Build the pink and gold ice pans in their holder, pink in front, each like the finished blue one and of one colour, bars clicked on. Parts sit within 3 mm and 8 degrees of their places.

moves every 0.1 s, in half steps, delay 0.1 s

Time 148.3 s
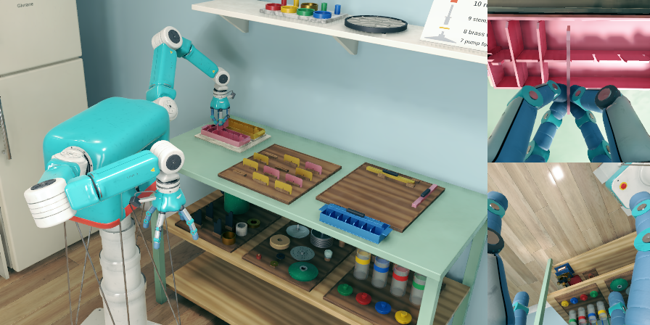C526 R455702554500600501535499594126t500427623i572500623m500572623r428500623e393662518 L478731811500600500599500511000t500506622i507500622m500493622r493500622e427635784

hold
L499508498
L497518499499500498500
L497522499
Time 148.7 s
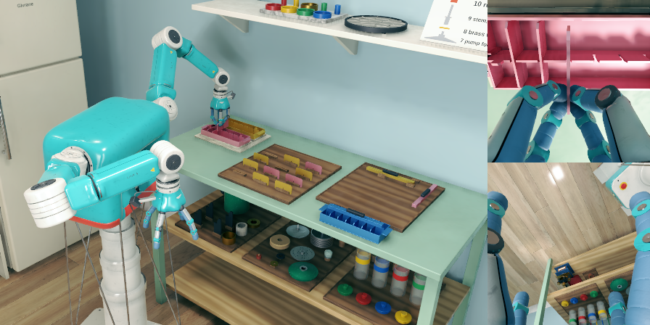C526 R455702554500600500535499594126t500427623i572500623m500572623r428500623e393662518 L478732811500600500599500511000t500506622i507500622m500493622r493500622e427635784

L500522500
L498526501
L498528501
L499522498
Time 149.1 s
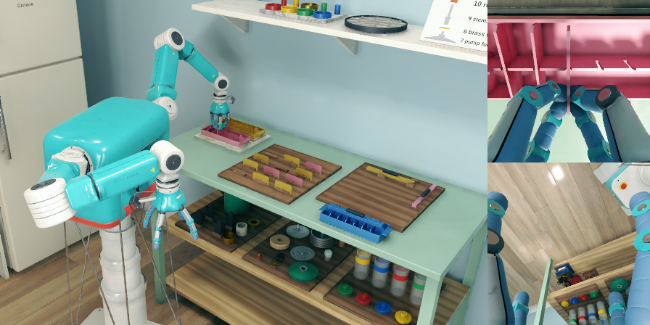C526 R455702554500600501535499594126t500427623i572500623m500572623r428500623e393662518 L478738811500600500599500511000t500506622i507500622m500493622r493500622e430637786

L499516498
hold
hold
hold
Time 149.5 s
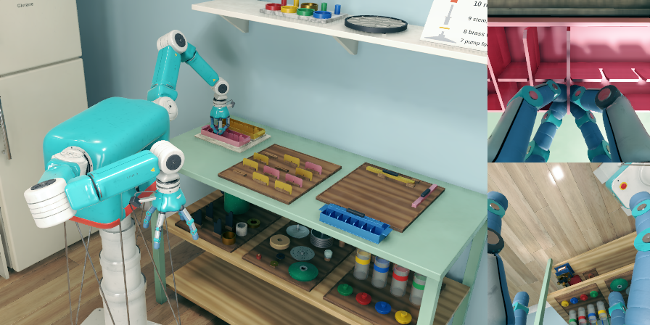C526 R455702554500600500535499594126t500427623i572500623m500572623r428500623e393662518 L479742811500600500599500511000t500507622i507500622m500493622r493500622e432638787

L497500499498500501500t500485490i479500485m500522484r522500483
Lt500495497i492500495m500508495r508500495
Lt500501500i501500500m500499500r499500500
L499494498t500502500i502500500m500498500r498500500
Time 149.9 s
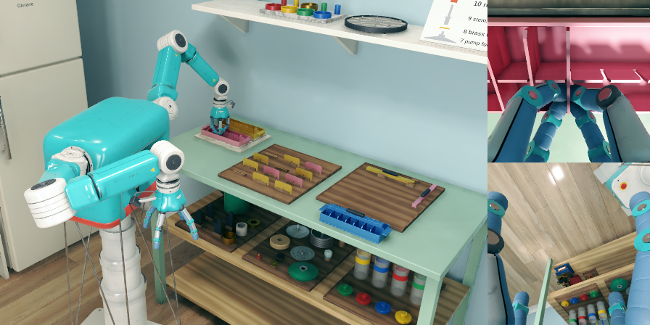C526 R455702554500600500535499594126t500427623i572500623m500572623r428500623e393662518 L478742811500600499599500511003t500508623i508500622m500492623r492500623e432639787

L500478500t500503500i503500500m500497500r497500500
L502464499t500503499i503500499m500496499r496500499e479490496
L505456492502504499500t500506500i506500500m500494500r494500500
L509456483500510500500m500494500r494500500
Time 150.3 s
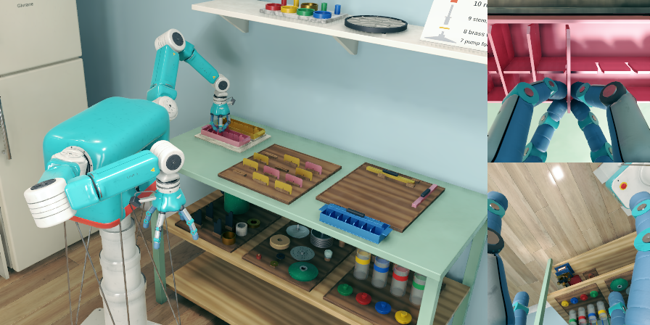C526 R455702554500600500535499594126t500427623i572500623m500572623r428500623e393662518 L479737810500600500599500511009t500511622i511500622m500489622r489500622e430637786

L522468463500520500500m500496501r496500501
L534482445500530500500i501500501
L538492435500536500500
L538498435500536500500
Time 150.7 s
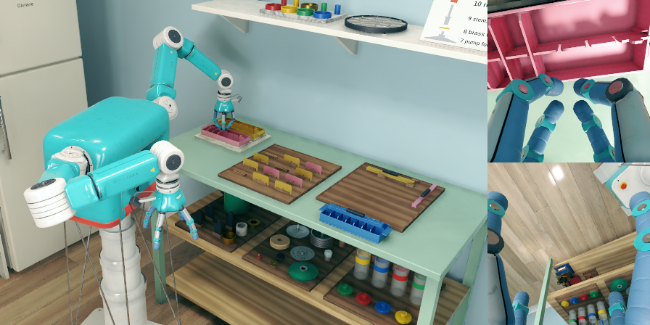C526 R455703554500600500535499594126t500427623i572500623m500572623r428500623e393662518 L484731801500600500600500493018t500516623i516500623m500484623r484500623e428635785

L538500435498536501500
L538498435497536499500
L538498435499536498500
L538498435500536500500
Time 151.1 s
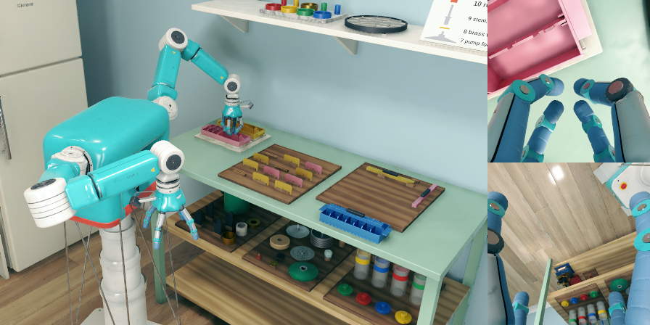C526 R455702554500600500535499594126t500427623i572500623m500572623r428500623e393662518 L494732785500600500593500462018t500516623i515500623m500484623r484500623e434638786

L538498435500534500500
L538498435500534500500
L538498435499536498500
L538498435499536498500
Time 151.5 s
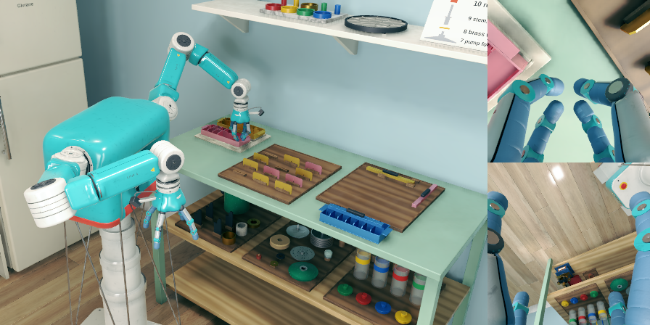C526 R455702554500600500535499594126t500427623i572500623m500572623r428500623e393662518 L503732771500600500579500439018t500516623i515500623m500484623r484500623e442643789

L538498435500536500500
L539498437500536500500
L539498437498536501500
L538498435498534501500
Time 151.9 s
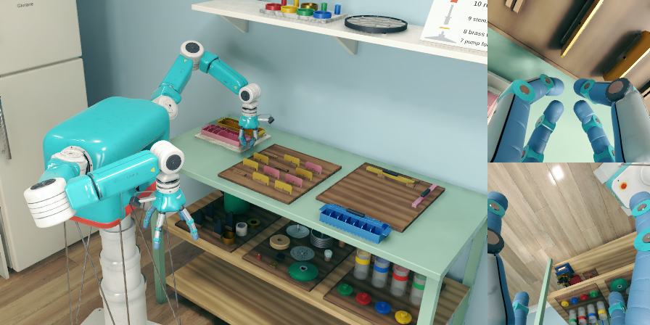C526 R455702554500600500535499594126t500427623i572500623m500572623r428500623e393662518 L512732757499600500559501420018t500516623i515500623m500484623r484500623e453653791

L538498435499534498500
L537498436499536498500
L536498435500536500500
L538500435500536500500
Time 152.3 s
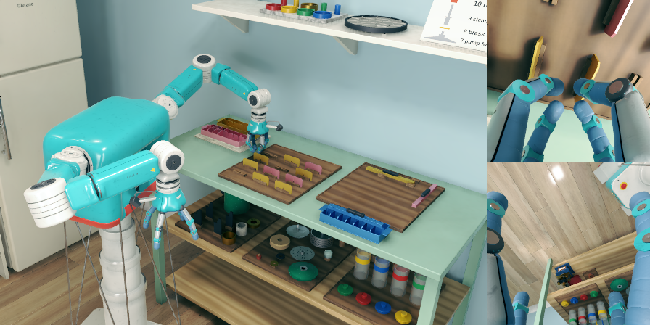C526 R455702554500600500535499594126t500427623i572500623m500572623r428500623e393662518 L520732742500600500536500407018t500516623i515500623m500484623r484500623e467667789

L538506435500534500500e561552470
L534512440499532498500
L524524458499524498500
L513534476500514500500
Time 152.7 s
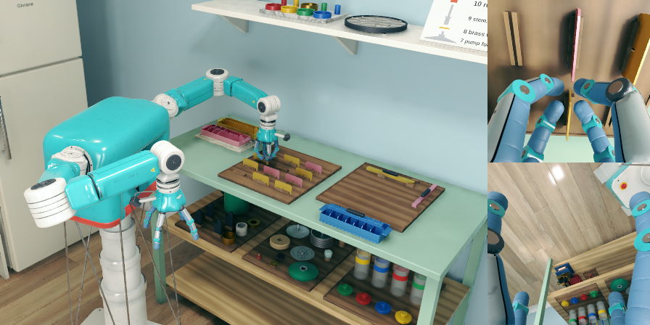C526 R455703554500600501535499594126t500427623i572500623m500572623r428500623e393662518 L528734731500600500515500401018t500516623i515500623m500484623r484500623e477675784

L504524491500506500500
hold
L498496501
hold
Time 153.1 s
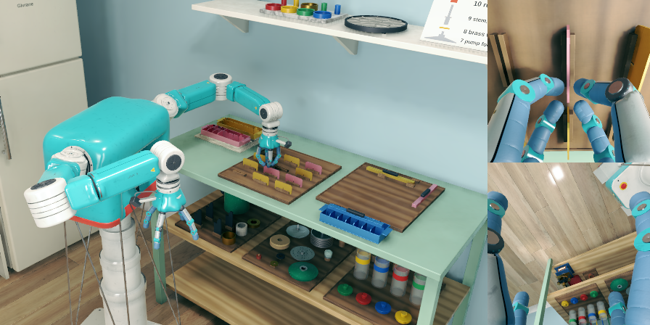C526 R455702554500600500535499594126t500427623i572500623m500572623r428500623e393662518 L529738729500600500511500401018t500516623i515500623m500484623r484500623e480679782

hold
hold
L497512502t500496500i495500500m500505500r505500500
L496524505
L496520505t500496500i494500500m500505500r506500500
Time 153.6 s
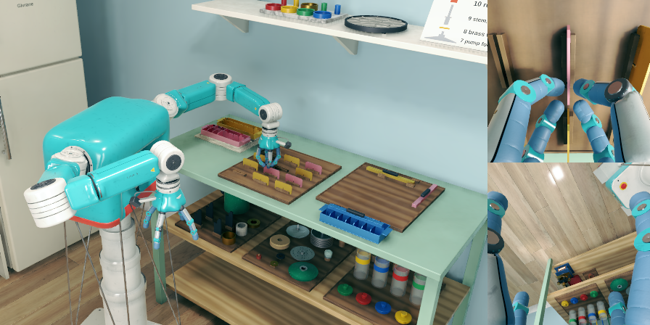C526 R455703554500600501535499594126t500427623i572500623m500572623r428500623e393662518 L528741729500600500511500401013t500513623i513500624m500486623r487500624e480680782

L497510502t500496501i494500500m500506500r506500500
L497502499t500496501i494500500m500506500r506500500
Lt500495500m500506500r506500500
Lt500496497i493500496m500506496r507500496
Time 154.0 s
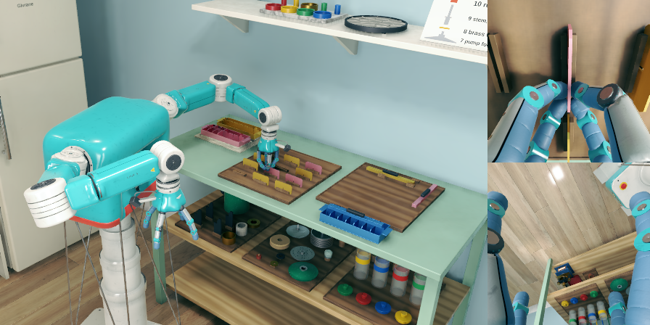C526 R455702554500600501535499594126t500427623i572500623m500572623r428500623e393662518 L528742729500600500511500401006t500510624i509500625m500491625r491500625e479681782

Lt500488492i481500487m500518488r519500487
Lt500481486i471500477m500528478r528500477
L498494501t500479485i469500474m500529476r530500475
L498488501i470500475r529500476
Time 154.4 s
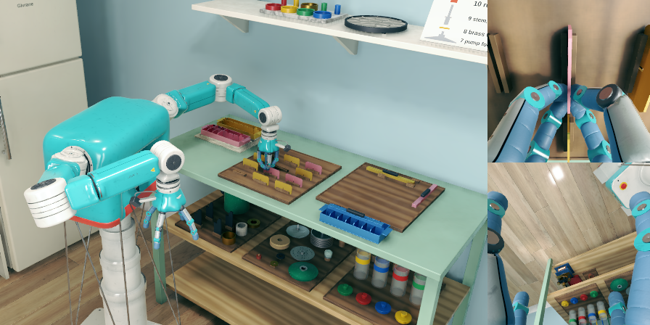C526 R455703554500600501535499594126t500427623i572500623m500572623r428500623e393662518 L528742729500600500511500401001t500507622i507500623m500493622r493500623e479681782

L500472500m500528477
L498454501t500481487i471500476
L493438509500496500500
L488434519500490500500
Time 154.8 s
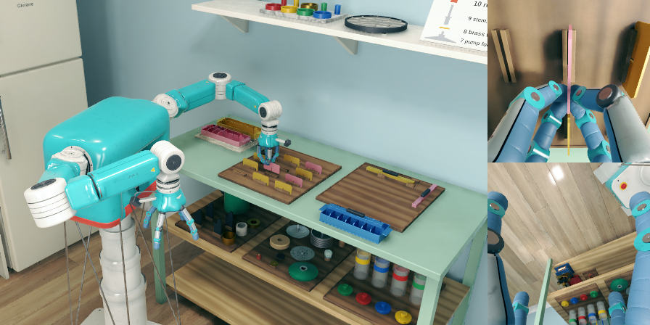C526 R455703554500600501535499594126t500427623i572500623m500572623r428500623e393662518 L528736730500600500511500401001t500507622i507500623m500493622r493500623e479679782

L480450537500478500500
L471470552500468500500
L466486560500466500500
L464494561500466500500
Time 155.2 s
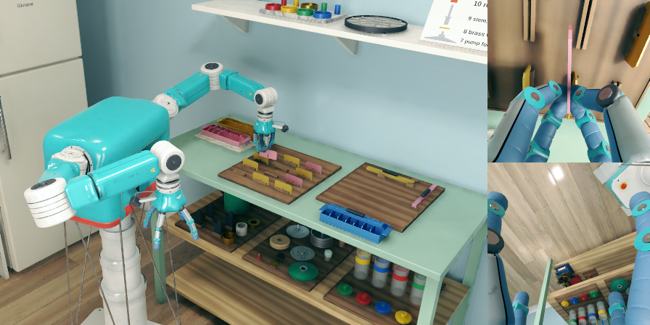C526 R455702554500600501535499594126t500427623i572500623m500572623r428500623e393662518 L522727740500600500532500405001t500507622i507500623m500493622r493500623e468667788

L464498561501464502500
L466498560501464502500
L466498560500464500500
L464496561500464500500
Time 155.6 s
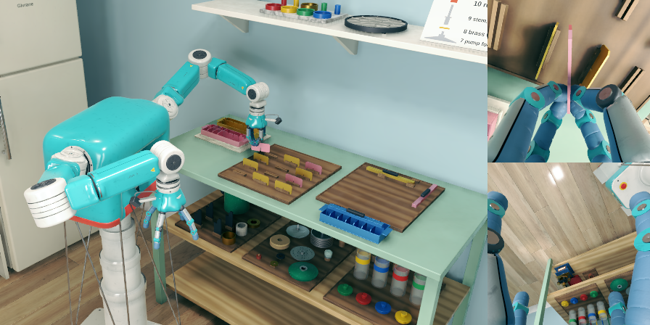C526 R455703554500600501535499594126t500427623i572500623m500572623r428500623e393662518 L516727752500600500554500416001t500507622i507500623m500493622r493500623e459659791

L464496561500466500500
L466498560500466500500e450460495
L466498560500466500500e452466494
L466496560500464500500
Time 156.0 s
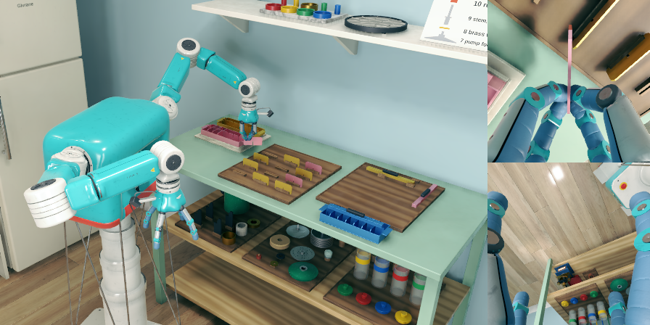C526 R455703554500600501535499594126t500427623i572500623m500572623r428500623e393662518 L507727766500600500576500435001t500507622i507500623m500493622r493500623e444646790

L464496561502464499500
L466498560502466499500
L466498560501466502500
L467498562501464502500
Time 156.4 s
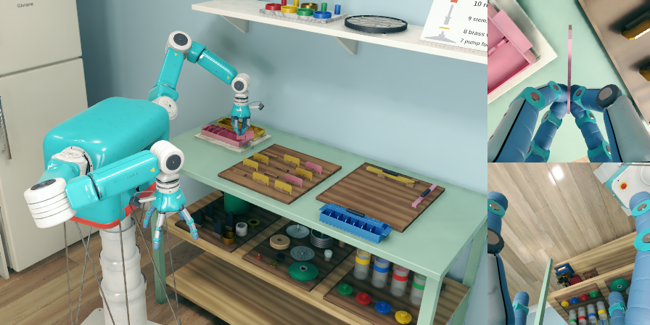C526 R455702554500600500535499594126t500427623i572500623m500572623r428500623e393662518 L499727780500600500591500458001t500507622i507500623m500493622r493500623e436639787

L466498560500464500500
L466498560500466500500
L464496561500466500500
L464498561500464500500
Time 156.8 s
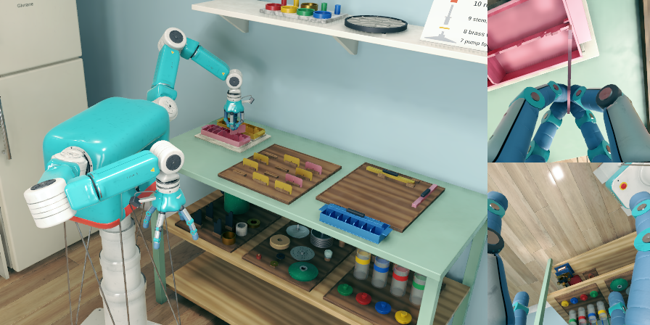C526 R455702554500600501535499594126t500427623i572500623m500572623r428500623e393662518 L493727791500600500598500481001t500507622i507500623m500493622r493500623e432636785

L466502560502464499500
L468508556502468499500
L474518543501476502500
L484522528501484502500
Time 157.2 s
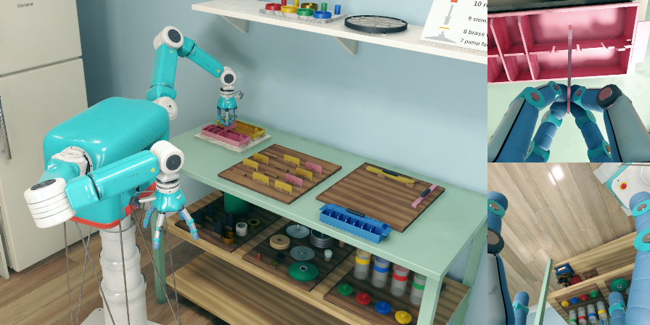C526 R455702554500600501535499594126t500427623i572500623m500572623r428500623e393662518 L486728804500600500600500506001t500507622i507500623m500493622r493500623e429635784

L491516512
hold
L500498500
hold
L500500500
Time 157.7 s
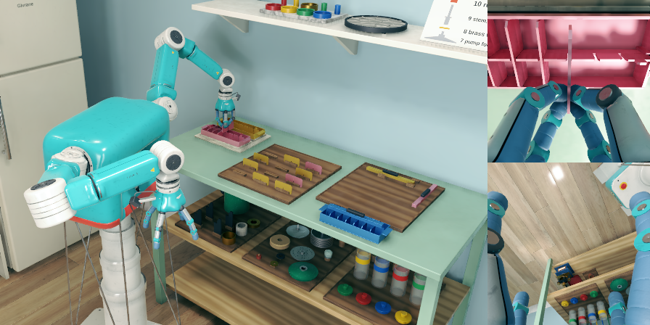C526 R455702554500600501535499594126t500427623i572500623m500572623r428500623e393662518 L484731806500600500599500511001t500507622i507500623m500493622r493500623e430636785

L500508500499500498500
L498516501
L500520500
L499524498
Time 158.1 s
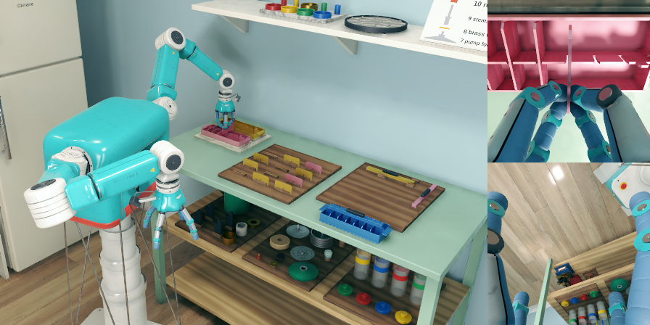C526 R455702554500600500535499594126t500427623i572500623m500572623r428500623e393662518 L484734806500600500599500511001t500507622i507500623m500493622r493500623e431637786

L497526499
L498526501t500482487i470500475m501528477
L498522501
L500516500
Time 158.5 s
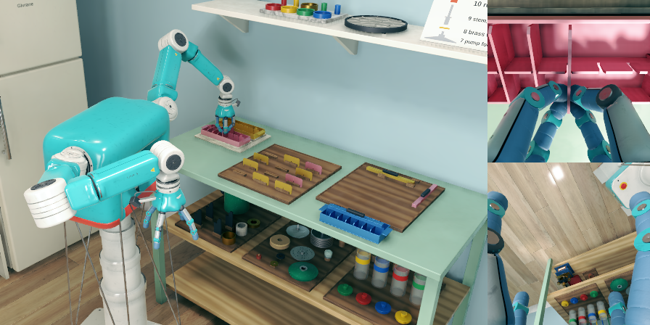C526 R455702554500600500535499594126t500427623i572500623m500572623r428500623e393662518 L484740806500600500599500511001t500507622i507500623m500493622r493500623e434639787

L500508500
hold
hold
hold
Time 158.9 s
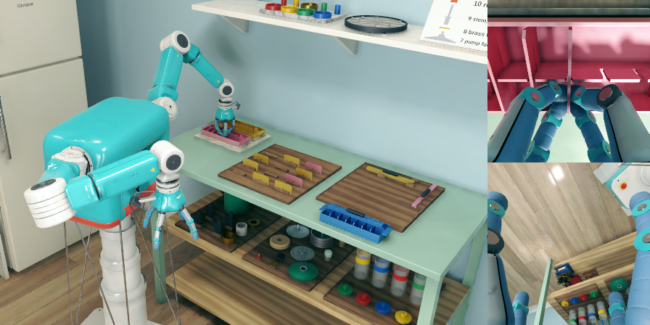C526 R455702554500600500535499594126t500427623i572500623m500572623r428500623e393662518 L484742806500600500599500511001t500507622i507500623m500493622r493500623e435639787

L500498500t500491494i483500489m500516490r516500489
L500500500t500501500i499500500m500501500r501500500
Lt500501500i501500500m500499500r499500500
L500494500t500502500i502500500m500497500r498500500
L500478500t500503499i503500499m500497499r497500499e487498501
